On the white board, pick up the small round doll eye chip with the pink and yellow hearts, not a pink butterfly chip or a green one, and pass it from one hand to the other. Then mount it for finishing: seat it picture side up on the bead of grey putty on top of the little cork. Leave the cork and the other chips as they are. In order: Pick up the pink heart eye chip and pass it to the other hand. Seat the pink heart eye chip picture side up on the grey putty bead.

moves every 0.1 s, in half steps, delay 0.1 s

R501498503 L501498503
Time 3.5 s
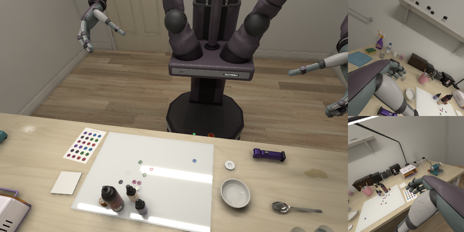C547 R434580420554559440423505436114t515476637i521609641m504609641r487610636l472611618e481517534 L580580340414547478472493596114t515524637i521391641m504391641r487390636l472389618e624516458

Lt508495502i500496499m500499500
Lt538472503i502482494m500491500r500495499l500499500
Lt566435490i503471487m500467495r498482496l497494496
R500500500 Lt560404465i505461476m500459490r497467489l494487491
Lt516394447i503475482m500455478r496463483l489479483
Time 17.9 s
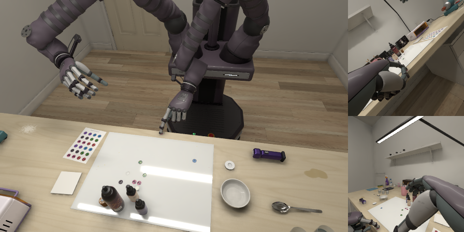C547 R431601378576559474509451413114t515476637i521609641m504609641r487610636l472611618e453539449 L492655378483594470548534581000t534411606i530381640m505468567r492471561l479470556e553532435

L501498503
L502494501
L503486499
L506478501i500504501
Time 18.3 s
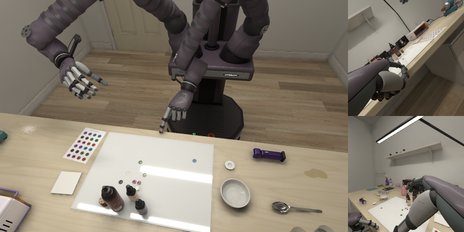C547 R431601378576559474509451413114t515476637i521609641m504609641r487610636l472611618e453539449 L493655379483594470548534581000t534411606i530382640m505468567r492471561l479470556e553532436

L513468506
L518462513i500499499
L516468512i500497499
Li500497499
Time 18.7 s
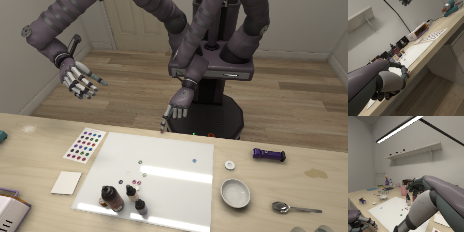C547 R431601378576559474509451413114t515476637i521609641m504609641r487610636l472611618e453539449 L494651380483594470548534581000t534411606i530386641m505468567r492471561l479470556e556529438

hold
hold
hold
Lt500502503i499500500
Lt499520519i495502500m501500502
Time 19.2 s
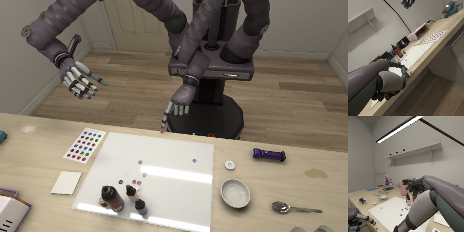C547 R431601378576559474509451413114t515476637i521609641m504609641r487610636l472611618e453539449 L495649381483594471548534581000t534411606i530383640m505468567r492471561l479470556e557527439

Lt493558537i490505501m501499505r500500502l500500501
Lt486588532i490506501m501499509r500499505l499499504
Lt483587511i491505500r500499506l499499505
Lt488551497m500498507r500498505l499499505
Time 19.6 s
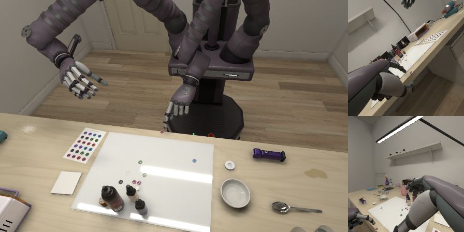C547 R431601378576559474509451413114t515476637i521609641m504609641r487610636l472611618e453539449 L495649381483594471548534581024t528466643i520387641m506468572r492470564l479470558e557527439

Lt494527493m500498505r500498504
Lm500498503
hold
hold
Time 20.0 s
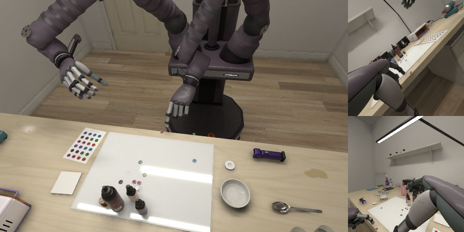C547 R431601378576559474509451413114t515476637i521609641m504609641r487610636l472611618e453539449 L495649381483594471548534581080t516522638i515390641m506465580r492468569l478469562e557527439

Ri499500500m500494500r500499500
Ri497500500m500469495r500482500l499493503
Ri495500500m501440474r501445486l499461507
Ri495500500m502438448r503427451l503426484
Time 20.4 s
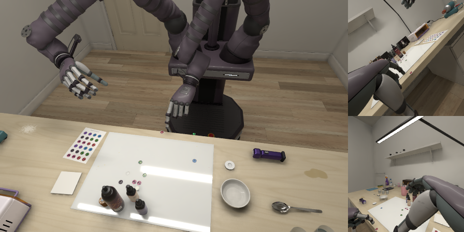C547 R431601378576559474509451413113t515475637i520609641m504598640r487605636l472609619e453539449 L495649381483594471548534581082t515524637i515390641m506465580r492468570l478469562e557527439

Rm502462453r503449441l507432448
Rr502480458l502465444
Rm501497491r501497485l503496466
Rm500499493r501500492l502501490
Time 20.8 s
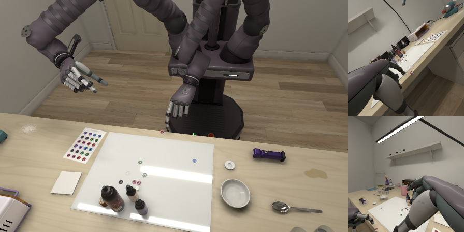C547 R431601378576559474509451413082t515475637i515609641m506536587r491533578l476529576e453539449 L495649381483594471548534581082t515524637i515390641m506465580r492468570l478469562e557527439

Rt500504502i500495500l501501495 Lt500496501i500505500
Rt500511502i500488500 L502498501499500502500t500489502i500512500
Rt500511502i500488500 L498498499497500503500t500483502i500512500
Rt500514501i500488500l500501499 L496498498490500507500t500485501i500512500
